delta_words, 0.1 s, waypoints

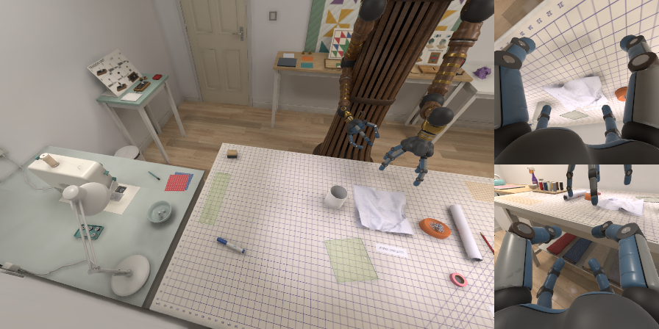R 735 888 930, 30 14 -94, -70 70 -12, 84, tips 0 -52 179, 52 0 179, 0 52 179, -52 0 179. L 748 810 639, -20 95 -24, 97 22 7, 195, tips 0 109 179, 105 0 179, 0 -106 179, -105 0 179. Base. Camera 1811, -3 76 65, 100 4 0

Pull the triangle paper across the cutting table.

R right 24 down 1 near 7 tipaway 0 close 1t500500500i500500500m500500500r501500500 L left 27 down 7 near 41 cw 7 tipleft 1 close 16t500494500i489500500m500512500r511500500 B500500500
